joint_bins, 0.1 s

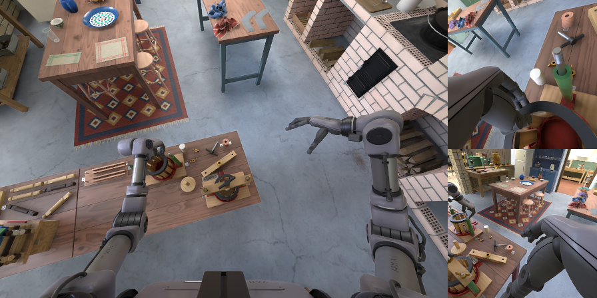R joints 16 47 116 84 -86 9, 461 -292 459, -26 42 -87, 86 52 0, 96, tips 15 -12 123, 26 105 124, 5 106 125, -16 106 122, -40 102 103. L joints 15 16 77 28 -71 -29, 507 369 165, -21 7 -98, -89 39 22, 11, tips 14 -33 124, 21 -59 125, 5 -59 126, -12 -43 56, -28 -40 51. Torso joints 694. Base. Head 0 69. Camera 216 0 981, 36 0 -93, 0 -100 0

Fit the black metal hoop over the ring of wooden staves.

128 128 128 128 128 128 255 128 128 128 128 128 128 128 128 128 128 128 128 128 128 128 127 128 129 125 129 130 0 128 128 128 128 128 128 128 128 128 128 128 128 128 128 128 128 128 128 128 128 128
